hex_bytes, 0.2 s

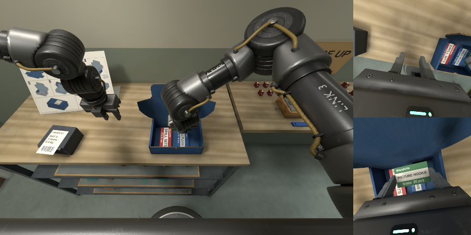R 23 526 373, 0 88 48, 100 0 -1, 84. L -254 453 358, 0 99 17, 100 0 -1, 39. Base. Head 0 52. Camera 640, 0 79 62, 100 0 0

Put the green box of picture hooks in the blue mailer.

7A77FD8A280080080042B800800800800800800A52800800800800800
